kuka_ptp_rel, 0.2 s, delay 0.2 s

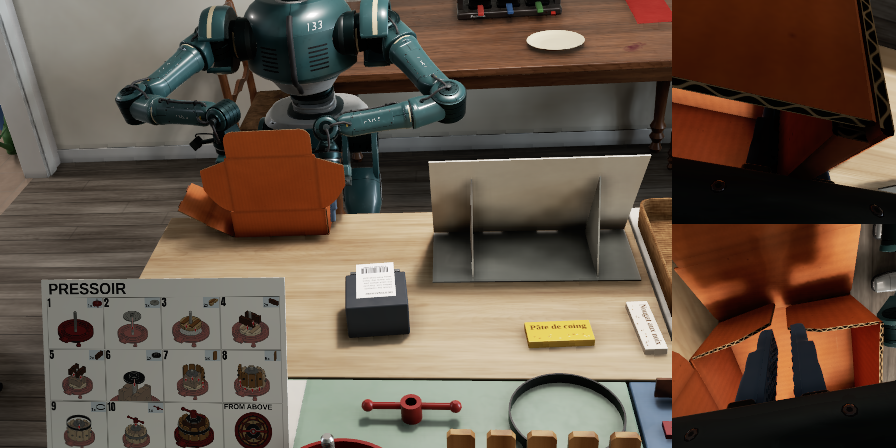R joints 76 31 -79 98 79 -96 -27, 463 -112 75, 0 0 -100, -100 -3 0, 13. L joints 68 36 -87 113 39 -82 82, 487 108 22, 52 1 -85, -3 100 0, 10. Torso joints 323. Base. Camera 2120 410 1021, -84 -15 -52, -11 99 -9

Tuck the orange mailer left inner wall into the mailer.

R: PTP_REL {A1 0.41, A2 2.58, A3 3.19, A4 -1.33, A5 3.23, A6 -1.02, A7 5.73}
R: GRIP(44.0)
L: PTP_REL {A1 0.53, A2 -0.33, A3 0.56, A4 -1.46, A5 0.72, A6 0.92, A7 -1.52}
L: GRIP(0.0)
